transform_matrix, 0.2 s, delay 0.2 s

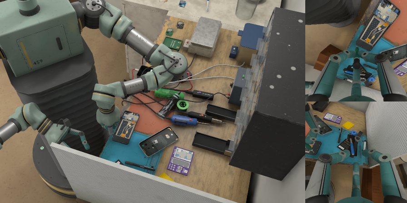R 411 -30 141, 71 50 -50, 49 -86 -15, 36, tips 0 -26 146, 23 13 147, -22 12 146. L 343 115 100, 0 0 -100, -20 98 0, 6, tips 0 14 146, 9 -5 147, -8 -3 146. Base. Camera 1015 -79 1259, -50 29 -82, 48 87 1
right matrix: 0.505 0.494 0.708 0.411 0.143 -0.857 0.496 -0.030 0.851 -0.149 -0.503 0.141; gripper: 0.036; thumb: 0.000 -0.026 0.146; index: 0.023 0.013 0.147; middle: -0.022 0.012 0.146
left matrix: -0.980 -0.200 -0.001 0.343 -0.200 0.980 -0.003 0.115 0.001 -0.002 -1.000 0.100; gripper: 0.006; thumb: 0.000 0.014 0.146; index: 0.009 -0.005 0.147; middle: -0.008 -0.003 0.146
base: 0.000 0.000 0.000

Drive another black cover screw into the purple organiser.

right thumb: 0.000 -0.025 0.146; index: 0.022 0.013 0.146
left matrix: -0.650 0.760 0.003 0.340 0.760 0.650 -0.002 0.118 -0.003 0.001 -1.000 0.101; gripper: 0.034; thumb: 0.001 -0.019 0.122; index: -0.022 0.020 0.115; middle: 0.020 0.018 0.120
